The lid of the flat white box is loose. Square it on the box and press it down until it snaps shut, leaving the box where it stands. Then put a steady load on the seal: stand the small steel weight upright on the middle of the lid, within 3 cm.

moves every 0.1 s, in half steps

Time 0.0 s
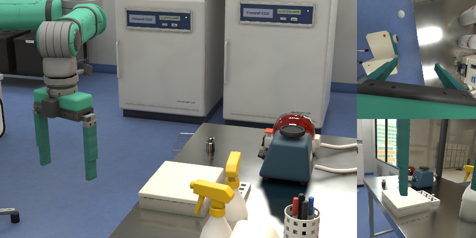C519 R443632543500600498581499442128e440563641

R500500500500500500496
R510504512501504499500
R524510533503510494493
R541516555503516491500
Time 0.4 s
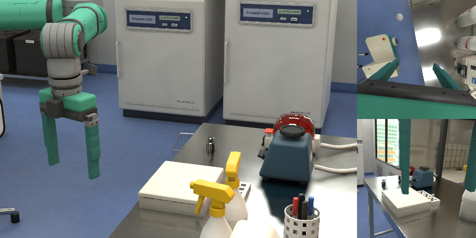C519 R445633546502600499579498439117e440563644

R553520572504522490492
R560524582508526488500
R563524585508526488493
R565524583507526487500
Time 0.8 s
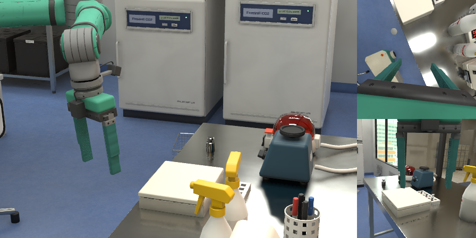C519 R460639566512599503564495424102e438563657

R565524586505526486492
R563524585508526486500
R565526586508526486493e479506563
R565526583507526487500
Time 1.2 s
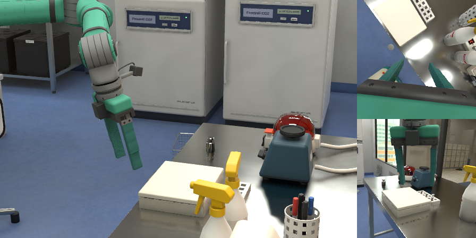C519 R472644582521598504549493413087e433563672

R565526586507526487492
R565524583507526487500
R565526583507526487493
R563530582507526484500
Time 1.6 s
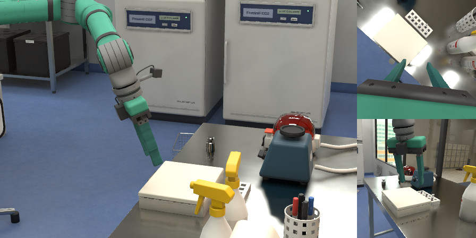C519 R488650603532595504527494404072e427564685

R560536579507526484500
R560542576507526487500
R557550573507526487500
R551556565507526487500
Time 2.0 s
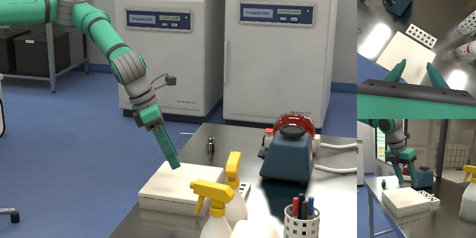C519 R501661619542591501507498400072e421567695

R543560554505524489497
R531552540504516490500
R519540526
R510524512500502497500e493524504
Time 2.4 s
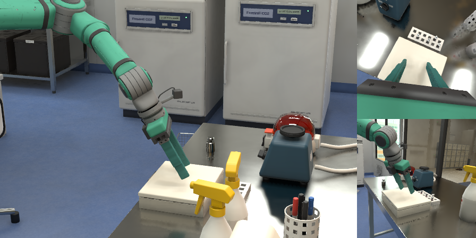C519 R507671627547589499497500400069e418573699

R503510506
hold
hold
R501514501
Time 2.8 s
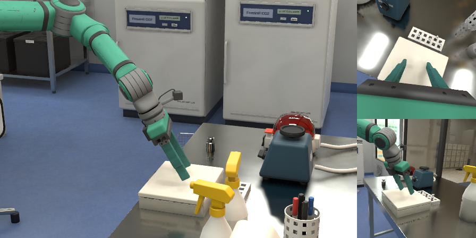C519 R508672627547588498496500400069e417575699

R502526504
R500524503
R500514500
R500510500
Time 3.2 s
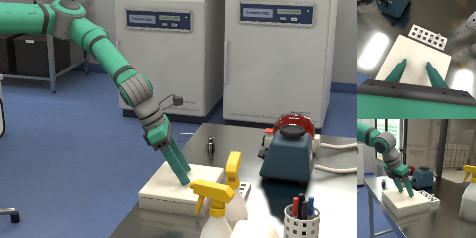C519 R508676628547588498496500400069e417578699

R500512503
R500512503
R501514501
R501518501
R501524501
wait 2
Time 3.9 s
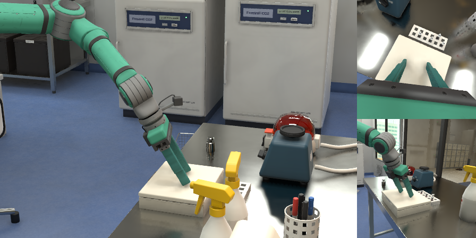C519 R508676628547588498496500400069e417578699

R502500504
R503476511
R508452535500494500500
R513444559500488500500
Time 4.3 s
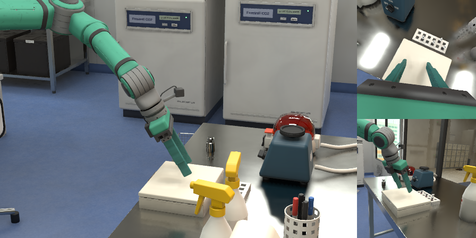C519 R509671632547588499498500400069e416574701

R518462583500486497500
R521484597500486497500
R520496604501486499500
R521500603501484499500
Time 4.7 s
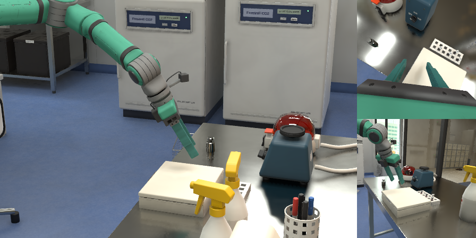C519 R513666655548588505510500401069e410570708

R520500601500484497500
R521500603500484497500
R521502603501484499500e478510520
R520504601501484499500
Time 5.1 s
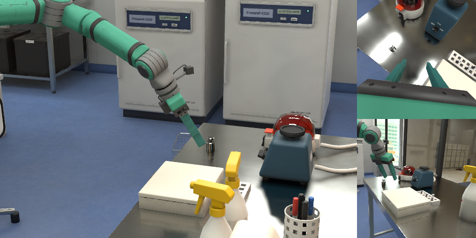C519 R518666677548587511522500403069e405571713

R520508601500484497500
R520510601500486497500
R518514594501486499500
R517516587503486497500
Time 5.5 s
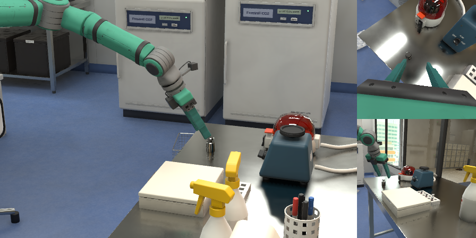C519 R522669698548586517533500406069e402574716

R513514568
R510512548
R505506524500498500500
hold
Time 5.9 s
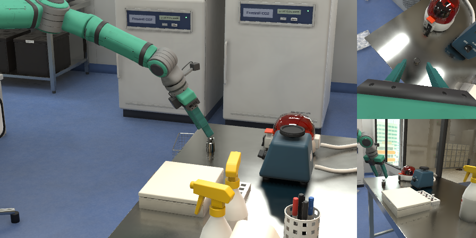C519 R524671707548586518536500407069e402576716

hold
R500500500
R501504501
R507520504
R514540505
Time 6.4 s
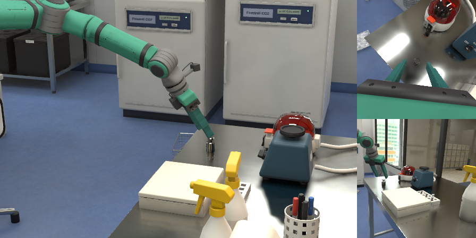C519 R524672707548586518536500407069e403577715

R520552508
R523556508
R520546508
R516532504
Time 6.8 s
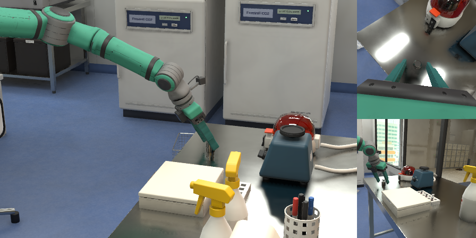C519 R529684709547586518536500407069e407585709

R507516504
hold
hold
hold
R500498500500500500460
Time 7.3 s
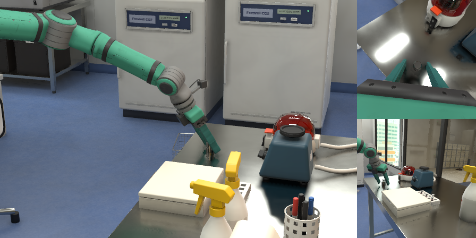C519 R530686710548586518536500407069e408587708

R500498500500500500460
R500500500500500500460
R500500500500500500463
hold
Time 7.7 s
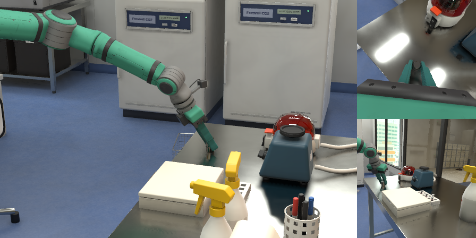C519 R530686710548586518536500407028e408587708

hold
R500488497
R497464492
R495438482500502500500
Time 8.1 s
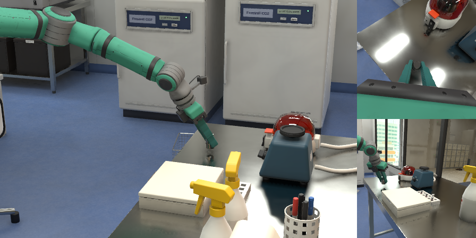C519 R530681708548586519536500407028e407584709

R491422469500504500500
R486420451500508500500
R481430433500512500500
R476450414499514501500
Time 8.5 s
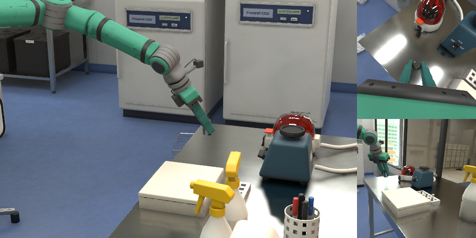C519 R527667698549586516530500405028e405573714

R473470406499516501500e495480506
R470486400500516500500
R470494398500514500500
R472498396499516501500
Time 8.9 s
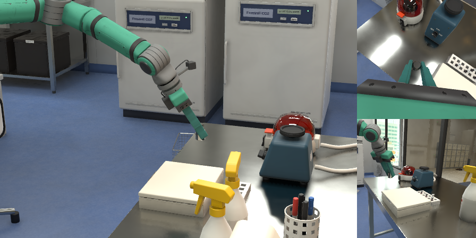C519 R521663677551586511520501402028e405570714

R472500399499516501500
R470500400500514500500
R470498398500514500500
R470500398499516501500
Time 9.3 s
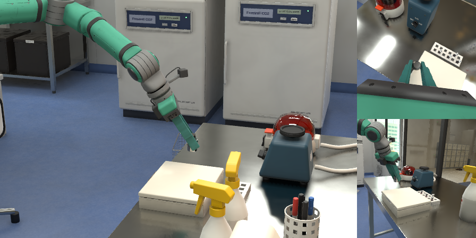C519 R513663652551586504507501400028e409569710

R472504399497516500500
R472512405499514499500
R474522414500510500500
R481530435500506500500e519530474
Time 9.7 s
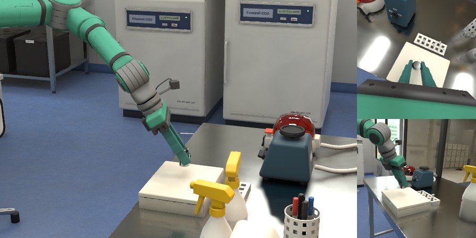C519 R508666632551586499498500400028e414571704

R488534461e511534483
R494526483
hold
hold
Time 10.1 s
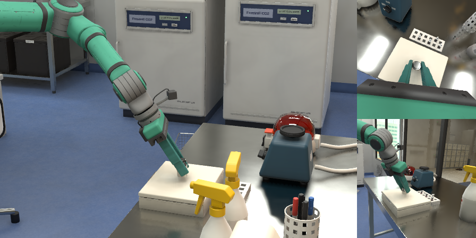C519 R507671628552586499497500400028e415577702

R500498500
hold
R500504500
R500512500
R500516500
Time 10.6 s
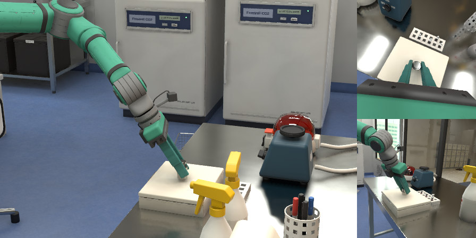C519 R507673628552586499497500400028e415577702

R500510500
R500504500
hold
R500502500500500500540
R500502500500500500540
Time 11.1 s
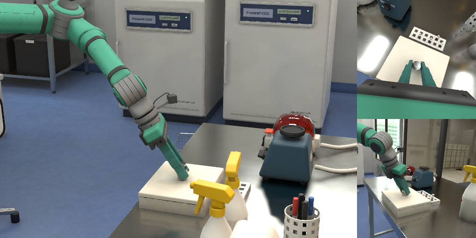C519 R507674628552586499497500400028e415578701

R500502500500500500540
R499500501500500500513
hold
hold
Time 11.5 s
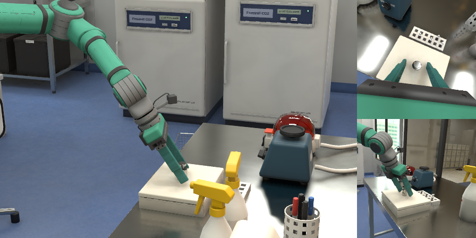C519 R507674628551586499497500400070e415578701

hold
hold
R489478500500500500506
R475452501500500500528
R463428501
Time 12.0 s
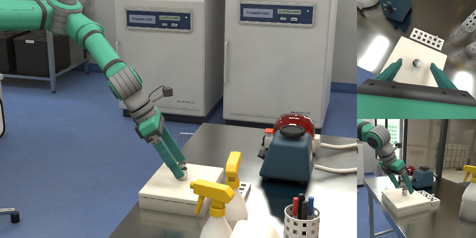C519 R504669628552586499497500400098e414575703

R458414501500500500520
R462408502
R469410501500500503509
R477426501
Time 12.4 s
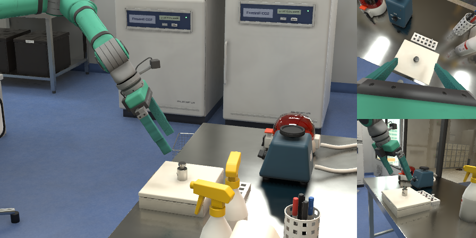C519 R495648629552586499497500400128e410561709

R486448500
R493474502500500500500
hold
hold
hold
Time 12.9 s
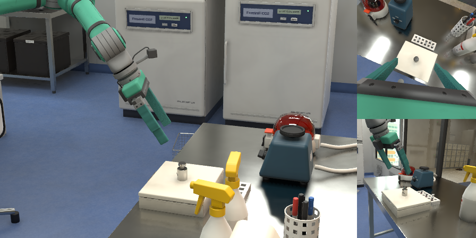C519 R494643629552586499497500400128e409556710

hold
hold
R500498500
hold
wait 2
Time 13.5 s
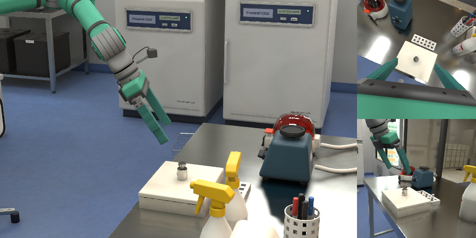C519 R494643629551586499497500400128e409556710

hold
hold
hold
hold
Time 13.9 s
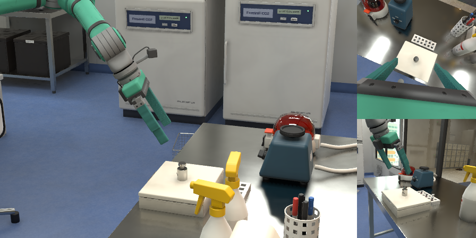C519 R494643629551586499497500400128e409556710

done
